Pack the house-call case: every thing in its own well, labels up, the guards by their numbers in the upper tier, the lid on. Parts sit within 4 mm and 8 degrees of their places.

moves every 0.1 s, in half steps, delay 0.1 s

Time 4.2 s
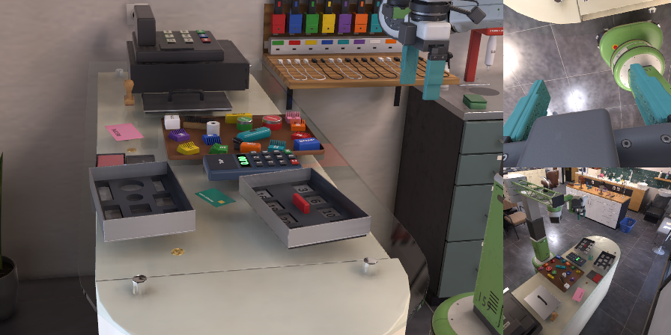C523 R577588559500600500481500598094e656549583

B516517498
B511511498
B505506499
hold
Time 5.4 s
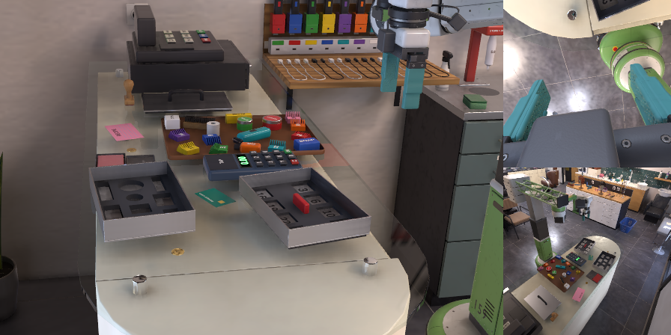C523 R566591552500600500481500598094e646546571

R384562541e405508427
R386564554500500500490
R392562566
R401558566
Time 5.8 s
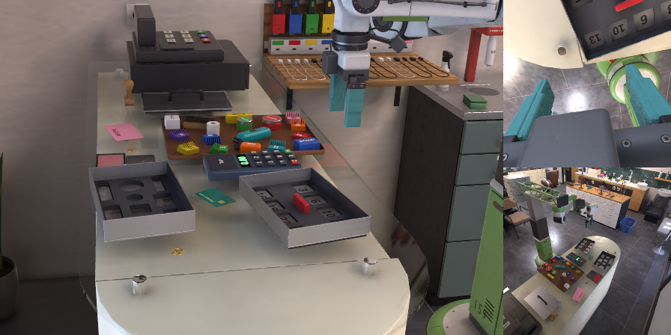C523 R542604561501600500482500598084e627546557

R440536544e431534466
R478512518e475550481
Re495562489
Re494564492
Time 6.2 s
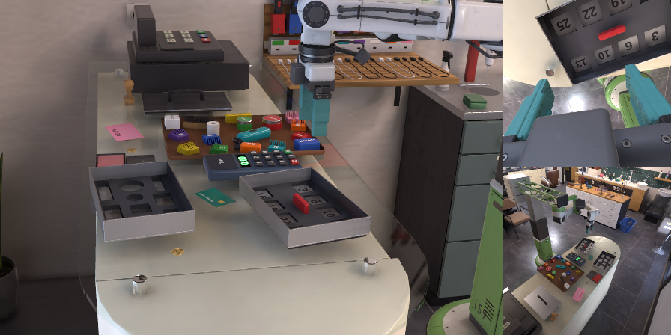C523 R531610569501600500482500598084e611554549

Re495560494
R480512517500500500497
R439534551
R498500501500500500500
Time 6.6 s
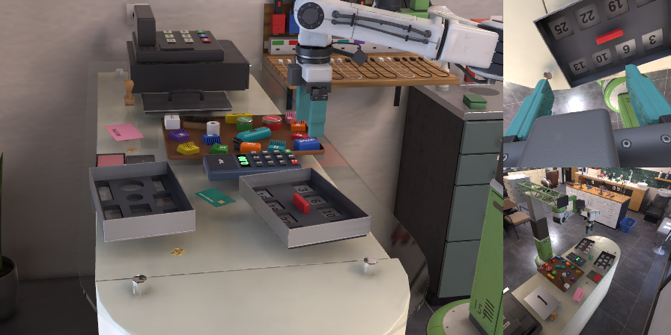C523 R528612571500600500481500598084e608565547

hold
R529484478501498502497
hold
R500500500
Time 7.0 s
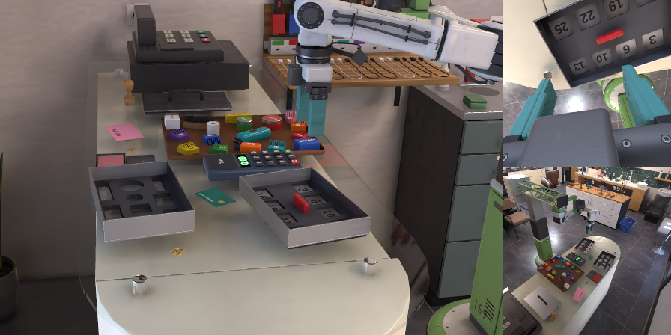C523 R529611570500600500481500598078e608566547

R504498500500500500492
R494508496
R480522492
R455550487
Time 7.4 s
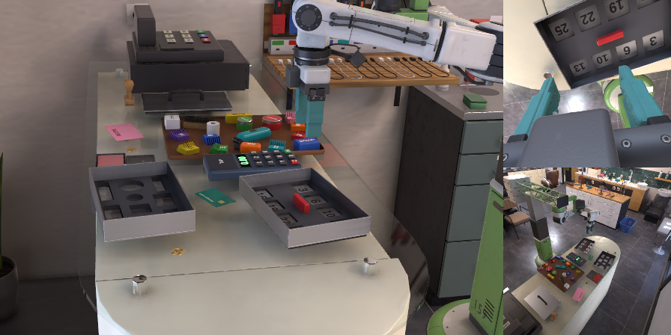C523 R529613569500600500481500598070e607566547

R425578484
R402592494e409566488
R392586512e390572496
R385572538e379548501
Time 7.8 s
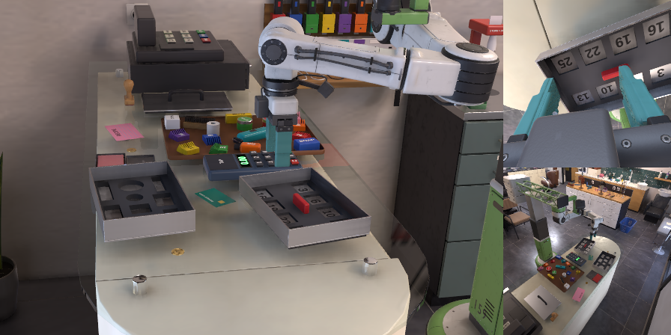C523 R512629567501600501481499598070e594575545

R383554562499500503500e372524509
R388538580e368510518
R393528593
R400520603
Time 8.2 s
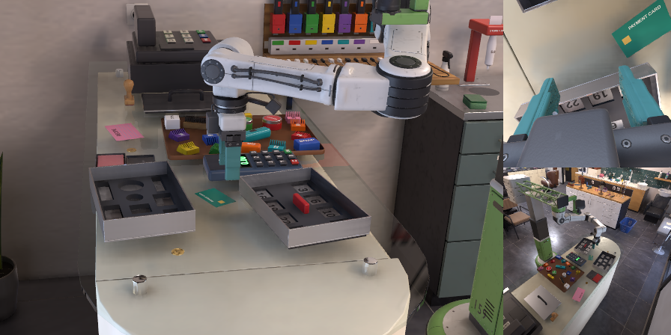C523 R488640581501600500481500598070e567583546

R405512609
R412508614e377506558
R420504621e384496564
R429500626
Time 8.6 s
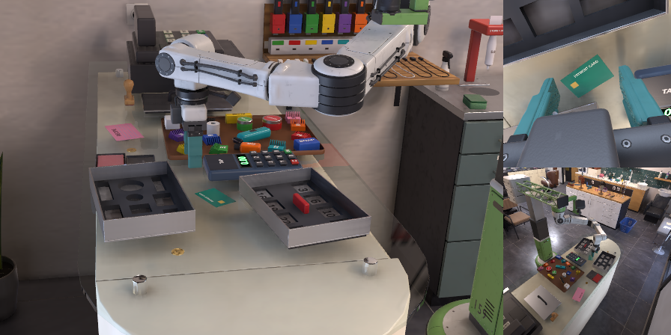C523 R469643604500600500481500598070e540585556

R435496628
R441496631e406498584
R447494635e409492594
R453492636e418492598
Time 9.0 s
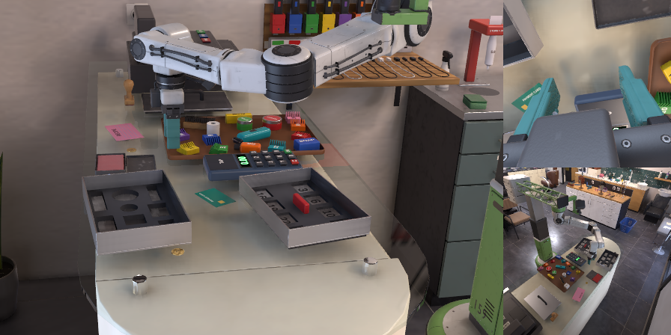C523 R455642631500600500481500598070e518585573

R457492636e424494606
R463494638500498500500e433492611
R465496639
R468496640501500502500
